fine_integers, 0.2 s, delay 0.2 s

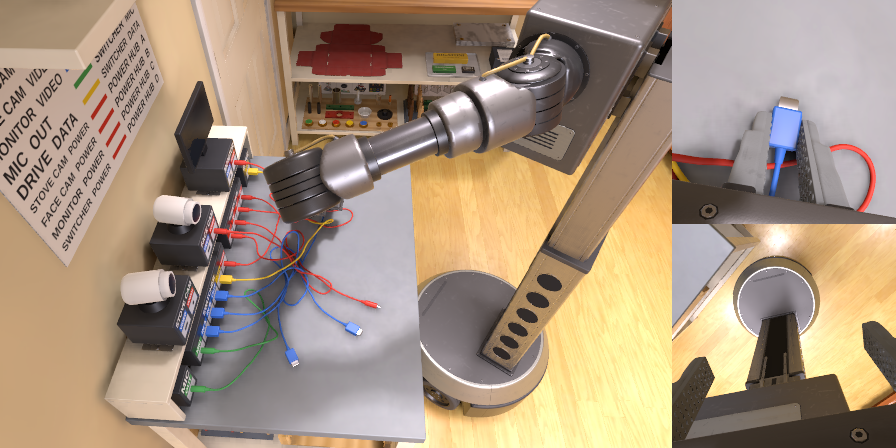R 293 -120 512, 0 0 -100, 0 -100 0, 110. L 458 294 16, 21 -49 -84, -92 -40 0, 20. Base. Camera -53 916 924, 39 -50 -78, -80 -60 -1
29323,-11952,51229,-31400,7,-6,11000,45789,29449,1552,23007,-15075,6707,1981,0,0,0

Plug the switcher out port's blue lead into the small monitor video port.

29326,-11972,51227,-31400,6,-7,11000,46219,28583,2227,23010,-15074,6704,0,-2,3,1
